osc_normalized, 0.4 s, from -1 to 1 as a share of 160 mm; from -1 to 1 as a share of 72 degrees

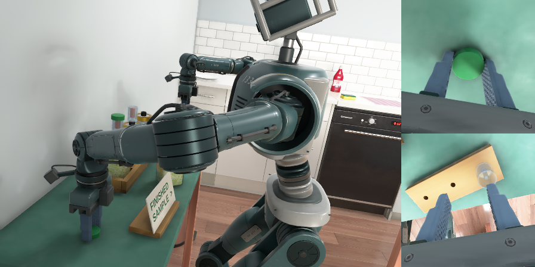R 344 -348 142, -2 0 -100, -4 -100 0, 46. L 429 321 14, 0 -1 -100, -1 -100 1, 37. Base. Camera 145 936 485, 9 -95 -31, -98 -13 11

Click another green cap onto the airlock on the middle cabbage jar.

[-0.069, -0.145, -0.178, -0.002, -0.012, 0.014, 0.16, 0.000, 0.000, 0.000, 0.000, 0.000, 0.000, 0.51, 0.000, 0.000, 0.000]
